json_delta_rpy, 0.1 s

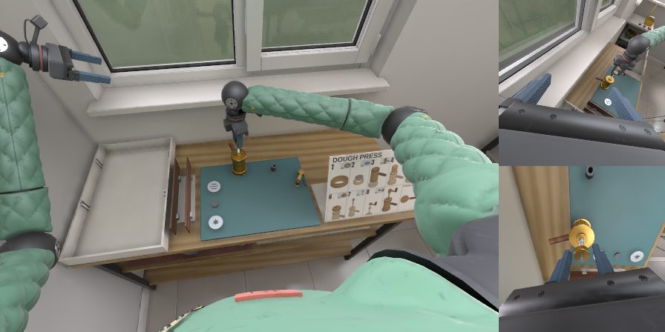R 732 -128 208, 0 0 -100, -99 -13 0, 40. L 867 253 484, 28 -81 -51, -95 -31 -2, 110. Camera 138 -18 851, 58 -15 -80, -25 -97 0

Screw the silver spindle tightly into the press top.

{"right": {"position": {"x": -0.5, "y": -0.1, "z": 0.4}, "rotation": {"roll": -0.1, "pitch": 0.4, "yaw": 11.5}}, "left": {"position": {"x": 0.0, "y": -0.1, "z": 0.0}}}
